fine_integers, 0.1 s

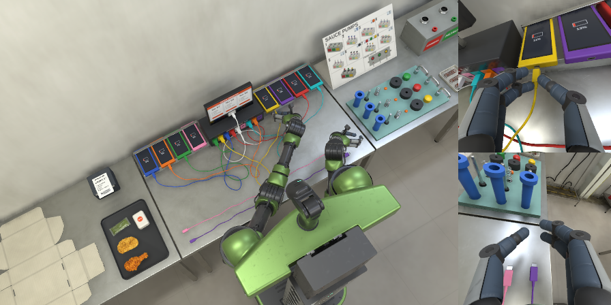R 356 -531 871, -7 -85 -52, -96 -9 28, 17, tips 0 -17 146, 12 16 146, -12 16 147. L 687 -297 823, 84 21 -51, 0 -92 -38, 8, tips 0 13 146, 12 -18 146, -12 -7 142. Base. Camera -215 277 2608, 42 -13 -90, -47 -88 -10
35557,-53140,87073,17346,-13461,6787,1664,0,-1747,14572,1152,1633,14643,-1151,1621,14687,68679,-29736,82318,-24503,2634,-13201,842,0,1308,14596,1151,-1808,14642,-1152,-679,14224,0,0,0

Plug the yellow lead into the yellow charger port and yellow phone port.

35542,-53146,87071,17330,-13452,6798,1677,0,-1750,14591,1152,1556,14720,-1151,1675,14685,69002,-29639,82257,-24511,2642,-13196,0,0,35,14107,1151,-1866,14646,-1151,2000,12328,1,3,-2
